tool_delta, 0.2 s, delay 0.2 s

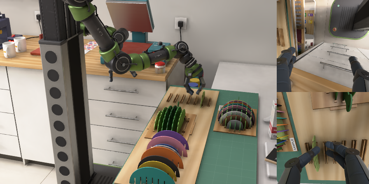R 277 768 1748, 7 100 -3, -95 8 29, 13, tips 0 -15 145, 12 15 146, -12 14 146. L -101 748 1927, 29 95 -9, -91 31 28, 126, tips 0 75 145, 12 -74 147, -12 -74 147. Base. Camera 859, -1 40 92, 100 2 0

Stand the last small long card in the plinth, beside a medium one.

R440464505491500500501t500500500i500501500m500500500 L500500500 B500500500
